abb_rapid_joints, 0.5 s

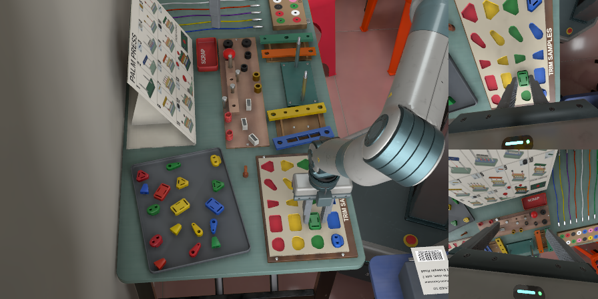R joints 90 4 -100 83 -89 80 -101, 596 86 977, 0 0 -100, 0 -100 0, 128. L joints -31 93 -34 125 41 -39 -9, 220 513 754, 0 -1 -100, -93 -37 0, 32. Torso joints 784. Camera 170 1288 2029, 21 -57 -80, -95 -32 -2
T_ROB_R: MoveAbsJ [90.1,4.0,-99.8,83.4,-88.9,80.2,-100.6], vmax, fine, tool0;
T_ROB_R: g_MoveTo 128.0;
T_ROB_L: MoveAbsJ [-31.1,93.1,-34.0,124.9,40.7,-39.2,-8.9], vmax, fine, tool0;
T_ROB_L: g_MoveTo 32.5;
Set_torso [783.9];

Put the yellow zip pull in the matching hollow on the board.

T_ROB_R: MoveAbsJ [90.1,3.9,-99.8,83.4,-88.8,80.3,-100.6], vmax, fine, tool0;
T_ROB_L: MoveAbsJ [-27.7,91.2,-24.3,117.9,60.0,-44.7,-21.5], vmax, fine, tool0;
T_ROB_L: g_MoveTo 27.3;
